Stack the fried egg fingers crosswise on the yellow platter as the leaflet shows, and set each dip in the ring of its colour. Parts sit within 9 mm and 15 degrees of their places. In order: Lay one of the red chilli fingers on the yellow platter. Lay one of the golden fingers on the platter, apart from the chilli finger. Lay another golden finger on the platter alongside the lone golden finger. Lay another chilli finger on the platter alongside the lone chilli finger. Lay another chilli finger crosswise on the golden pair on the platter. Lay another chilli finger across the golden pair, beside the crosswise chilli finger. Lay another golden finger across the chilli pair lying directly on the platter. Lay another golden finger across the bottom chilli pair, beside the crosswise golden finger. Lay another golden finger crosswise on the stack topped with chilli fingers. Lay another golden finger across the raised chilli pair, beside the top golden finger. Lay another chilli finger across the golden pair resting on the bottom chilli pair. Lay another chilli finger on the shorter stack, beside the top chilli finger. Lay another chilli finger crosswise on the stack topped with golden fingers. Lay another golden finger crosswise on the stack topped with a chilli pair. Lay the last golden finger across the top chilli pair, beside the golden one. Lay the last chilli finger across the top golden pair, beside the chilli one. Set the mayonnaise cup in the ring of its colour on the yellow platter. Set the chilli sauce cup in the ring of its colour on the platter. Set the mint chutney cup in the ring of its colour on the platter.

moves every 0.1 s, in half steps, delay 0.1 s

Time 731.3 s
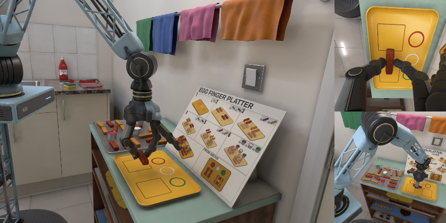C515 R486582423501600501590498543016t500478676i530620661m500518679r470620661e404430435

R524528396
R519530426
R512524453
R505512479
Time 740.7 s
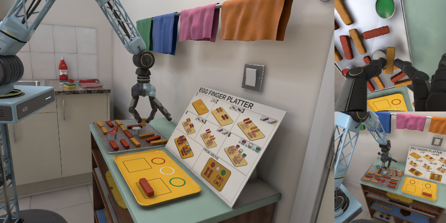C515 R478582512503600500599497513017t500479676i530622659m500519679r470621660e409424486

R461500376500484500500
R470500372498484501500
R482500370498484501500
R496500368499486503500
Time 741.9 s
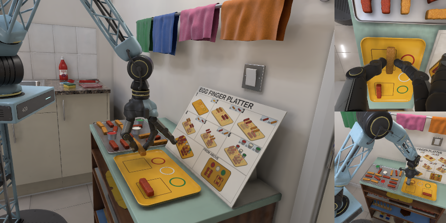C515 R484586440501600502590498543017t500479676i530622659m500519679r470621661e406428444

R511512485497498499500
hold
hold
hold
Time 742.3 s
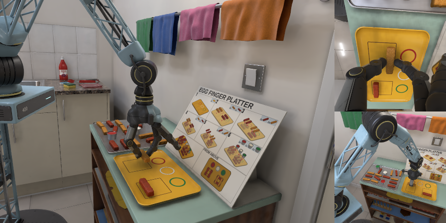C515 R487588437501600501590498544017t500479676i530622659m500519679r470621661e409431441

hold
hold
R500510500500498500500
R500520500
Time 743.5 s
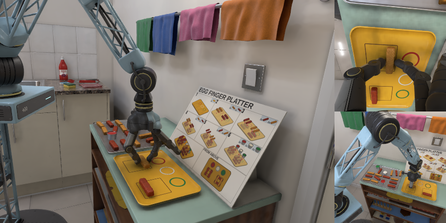C515 R487594437502600501589498545023t500476676i530622660m500522678r470624658e413434440

R500498500
R500488500i500504496
R501474502t500499500m500501500
R498458505
R493450516
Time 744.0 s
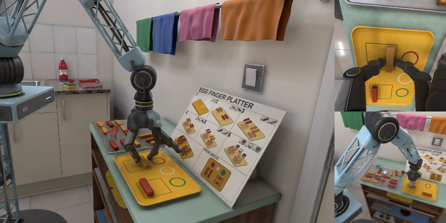C515 R487592437502600501589498545024t500475676i530622659m500523678r470625657e411433440

R487460537
R477478563
R468494590500498500500
R462498607
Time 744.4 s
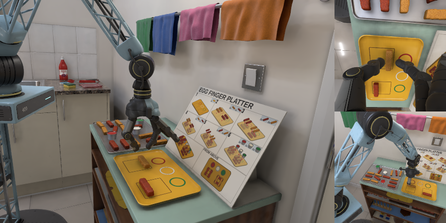C515 R484584444502600501589498545026t500474676i530622659m500524678r470625657e406427445

R457498617
R456500620501498502500
R456500620
R458500619
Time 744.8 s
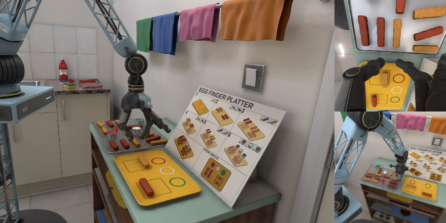C515 R476584467502600500589498546026t500474676i530622659m500524678r470625657e404422458

R456500620502498499500
R456500620
R456500620
R456500620501498502500e495494553
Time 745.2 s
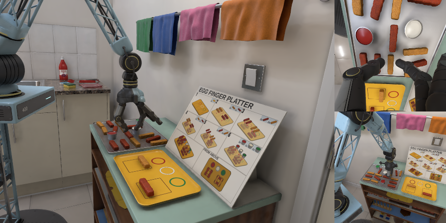C515 R467584491502600501588498547026t500474676i530622659m500524678r470625657e402419471

R456500620
R458500619
R458500619502498499500
R457500617
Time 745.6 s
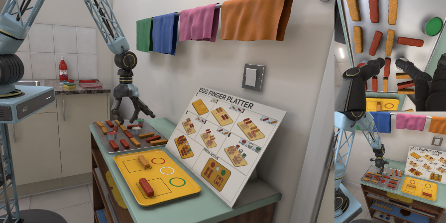C515 R458584515502600500588498548026t500474676i530622659m500524678r470625657e400418483

R459502606
R467508592
R477514567501498502500
R486516542
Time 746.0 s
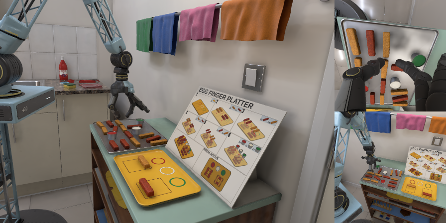C515 R449585537502600501587498549026t500474676i530622659m500524678r470625657e399419495

R492512518
hold
hold
hold
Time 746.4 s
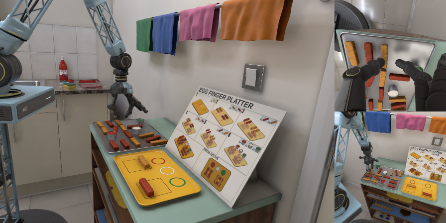C515 R447587543502600501587498549026t500474676i530622659m500524678r470625657e401420499

hold
R497502497
R494506496
R489508494
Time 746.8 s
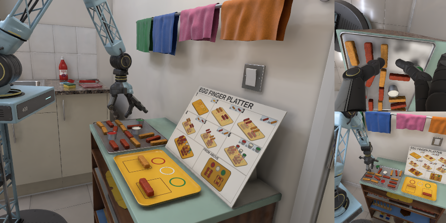C515 R447587543502600501587498549026t500474676i530622659m500524678r470625657e401420499

R486510492
R488518492
R492524495
R497522497
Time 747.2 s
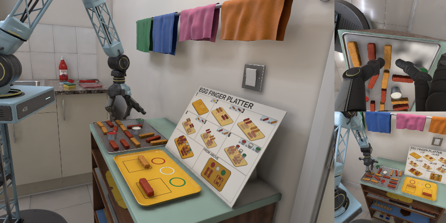C515 R445589542502600501587498549026t500474676i530622659m500524678r470625657e401420500

R498514501
R502506499
R505502502
R510498505
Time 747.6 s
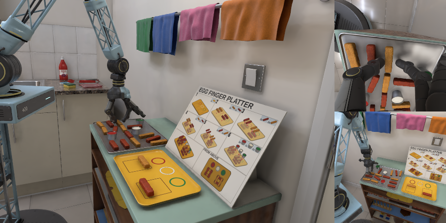C515 R444593541501600501587498549026t500474676i530622659m500524678r470625657e403422501

R514498508
R516500509
R516500509
R513500506
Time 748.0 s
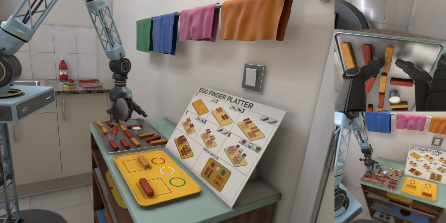C515 R447593542501600501587498549026t500474676i530622659m500524678r470625657e404423501

R508500503
R497500499
R490500495
hold
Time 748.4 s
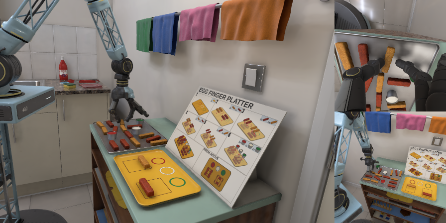C515 R449593543501600501587498549026t500474676i530622659m500524678r470625657e405423502

hold
R500500500
hold
R499500498500502500500
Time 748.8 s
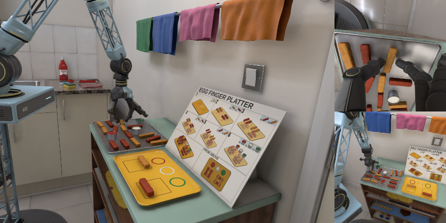C515 R447593543502600501587498549026t500474676i530622659m500524678r470625657e405423502

R501500497501506497500
R501502497501512497500
R500502496501522497500
R500504494502526495500
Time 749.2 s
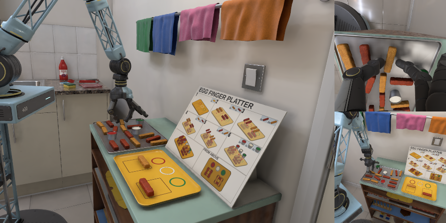C515 R448593542503600501590497544026t500474676i530622659m500524678r470625657e404423502

R500506496502524495500
R500508496501518497500t500501500i500503497m500498500
R503508497499510498500t500504500m500495500
Rm500495500
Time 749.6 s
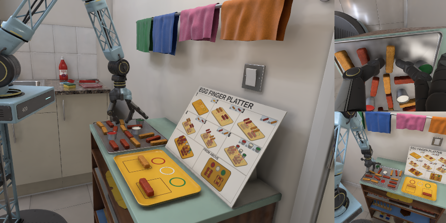C515 R448594541505600502595494529025t500475676i530622660m500523678r470625657e402422505

R498500501t500504500i500503497m500495500
Rt500504500m500495500
Rt500504500m500494500
Rt500505500m500494499
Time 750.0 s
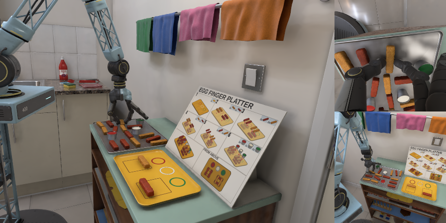C515 R448595541506600501595494529018t500478676i530621661m500519679r470625657e402423506

Rt500505500m500496499
Rt500502499i500503497m500495498r500499501
Rt500502499r500498502
R500498500i500502498
R500492500
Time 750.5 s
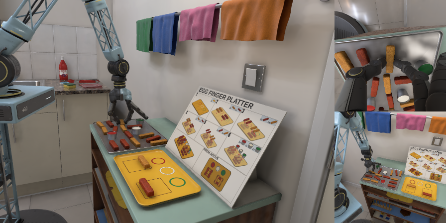C515 R448594541506600501595494529016t500478676i530620661m500518679r470624658e402423506

R500482500
R501472497
R503460490
R505456479
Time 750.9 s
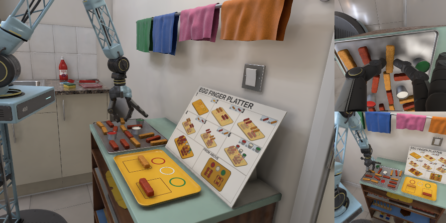C515 R448590541506600501596494529016t500478676i530619662m500518679r470623659e400421504

R511466455500498500500
R518484429
R524496401501496502500
R528500384501494502500e510498425
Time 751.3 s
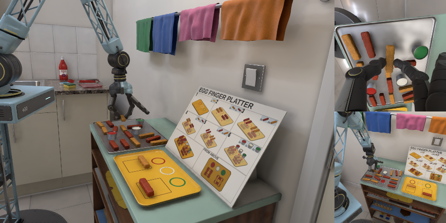C515 R451585531506600501595494530016t500478676i530619662m500518679r470623659e396417497

R530500377500494500500e508498422
R530500377
R530500377500496500500
R530500377500496500500
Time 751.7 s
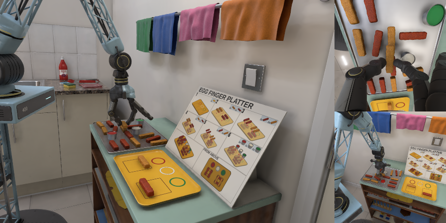C515 R456585509506600502594494533016t500478676i530619662m500518679r470623659e397416481

R529500375498496501500
R530500377497496499500
R530500377497494499500
R530500377500494500500
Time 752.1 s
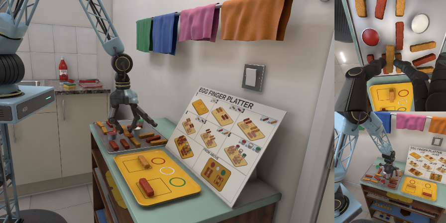C515 R462585484506600502593494536016t500478676i530619662m500518679r470623659e398418467

R530500377500496500500
R530500377498496501500
R530500377497496499500
R530500379497496499500
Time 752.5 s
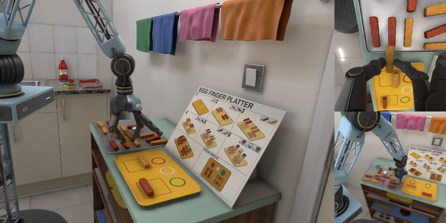C515 R469585459505600503591494540016t500478676i530619662m500518679r470623659e399420453

R526504389499496498500
R523508405500496500500e502524439
R517512433
R511514457497498499500
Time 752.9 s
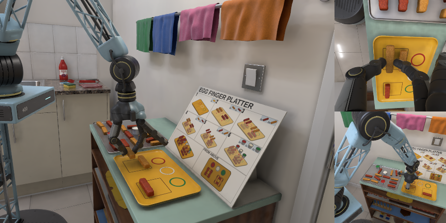C515 R475586435505600503590494543016t500478676i530619662m500518679r470623659e399425440

R504512481
hold
R500500500500500500500
hold
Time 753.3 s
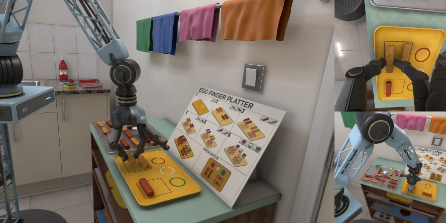C515 R476588431506600502590494544016t500478676i530619662m500518679r470623659e401427436

hold
R501510502
R501520502
R501528502
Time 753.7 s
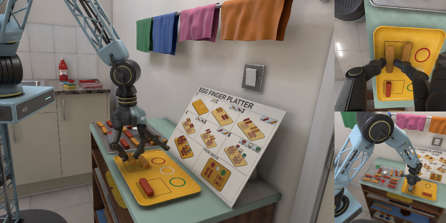C515 R476588431506600502590494544016t500478676i530619662m500518679r470623659e401428436

R501528502i500505496r500499500
R500518500t500501499m500498499r500500499
R500508500t500499499m500502499r500502498
Rt500497499i500504496m500505499
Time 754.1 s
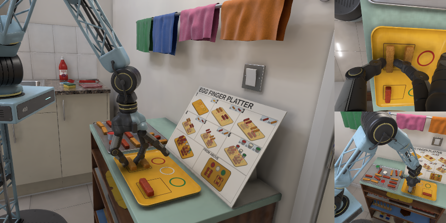C515 R476594431505600502590494544016t500478676i530621661m500518679r470621660e404430435

Rt500497500
Ri500503497r500501499
Ri500505496
hold
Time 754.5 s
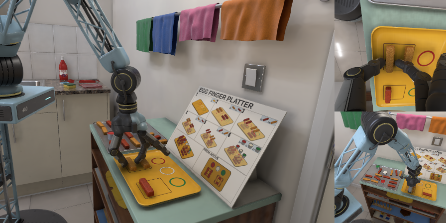C515 R476594431506600502590494544024t500475676i530621660m500522678r470624657e405430435

R500490500i500503497
R500476500t500499500m500501500
R498458507
R496450519
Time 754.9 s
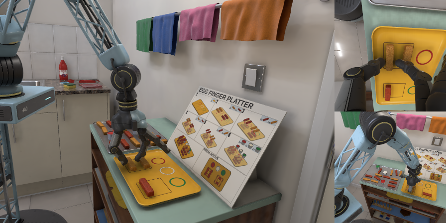C515 R476592431506600502590494544024t500475676i530625657m500523678r470625657e403429436

R492460546
R490478573501500502500
R483494605
R480498626499498503500
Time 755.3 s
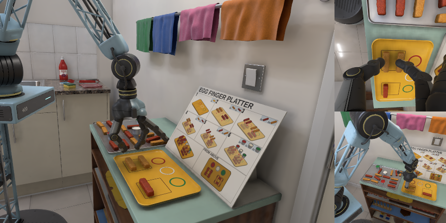C515 R475584439506600502590494544026t500474676i530625657m500523678r470625657e399424442

R476500638499498503500
R478500642499498503500
R478502642
R479500639499498503500
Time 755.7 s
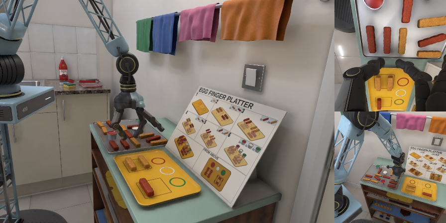C515 R470584466504600501589496544026t500474676i530625657m500523678r470625657e400420457

R480502626
R480508609501498504500e514502546
R485514579e517508528
R493516548e518510519
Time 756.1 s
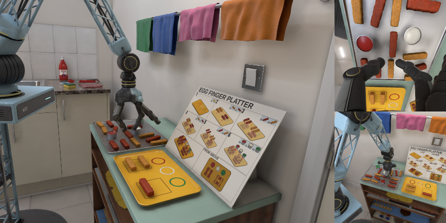C515 R465585494502600501589498546026t500474676i530625657m500523678r470625657e402419471

R498512522e512506508
R498504507500500500500e504502500
hold
hold
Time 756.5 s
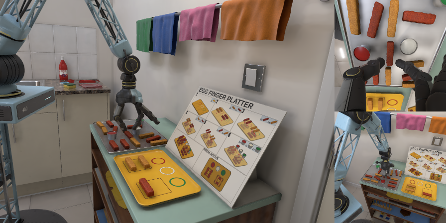C515 R464587499502600501589498546026t500474676i530625657m500523678r470625657e404421474

R502512499
R502526499
R500536500
R500536500t500502500m500499500
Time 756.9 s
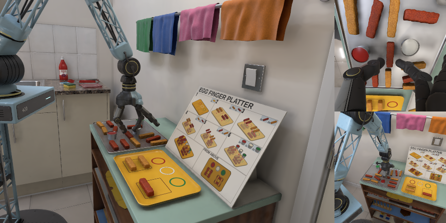C515 R464590498501600501589498546026t500474676i530625657m500523678r470625657e406422474

R499526498t500505500m500496500
R499516498
R500506500t500505500m500496500
Rt500505500m500496500
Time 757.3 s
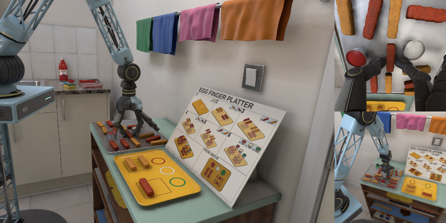C515 R464595498501600501589498546019t500478676i530625657m500520678r470625657e410425475

Rt500505500m500495500
Rt500506500
Rm500494500
Rt500503499i500499501m500496499r500499501
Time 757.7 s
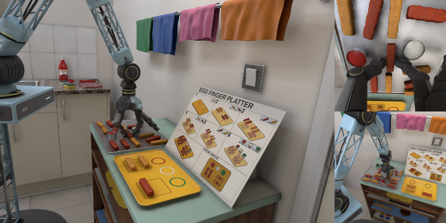C515 R464595498501600500589499546017t500480677i530625657m500520679r470625657e410425475

Rt500503499i500498502r500498502
R501500502t500504499i500497503m500495498r500497503
R501494502i500497503r500497503
R500482500r500497502
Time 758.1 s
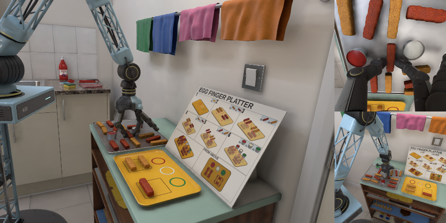C515 R464595498501600501589499546016t500480677i530623659m500520679r470623658e410425475

R501470497i500499500
R503454490r500499501
R507444480i500501499
R517450455
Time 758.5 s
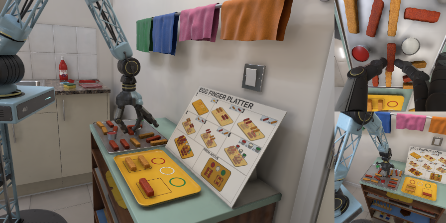C515 R465588497502600501589498546016t500481677i530618663m500520679r470621660e406422473

R528468429
R540488403r500500499
R547496388r500501499
R546500379r500499500
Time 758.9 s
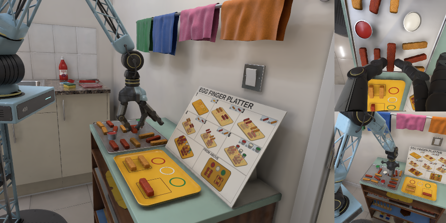C515 R471582482502600501589498546016t500481677i530619662m500520679r470620661e401420466

R547500379
R547500379500502500500r500499501
R550500380
R547500379
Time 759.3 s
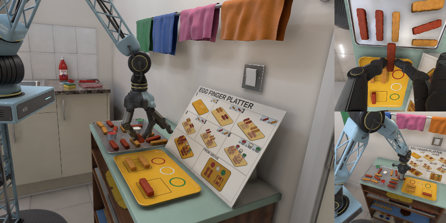C515 R481582457501600501589498545016t500481677i530619662m500520679r470620661e404424453

R548500381e512530437
R547498379e512532437
R547500379497502499500e516536440
R550500380
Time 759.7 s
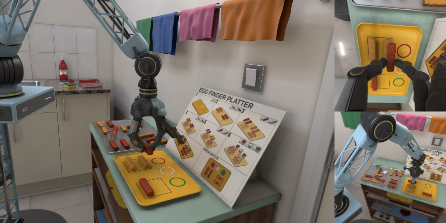C515 R491582433501600502589498545016t500481677i530620662m500520679r470620661e407430440

R549504382
R544516391
R537528406
R526530434
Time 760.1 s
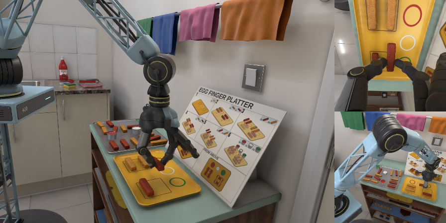C515 R500583412501600501590498544016t500481677i530620662m500520679r470620661e411439428

R516524459
R508512482
R502504495
R500500500
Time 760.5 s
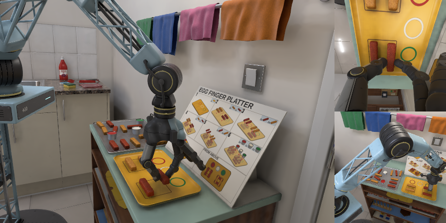C515 R504588402501600501590498544016t500481677i530620662m500520679r470620661e415446423

hold
hold
hold
R499510498
R499520498
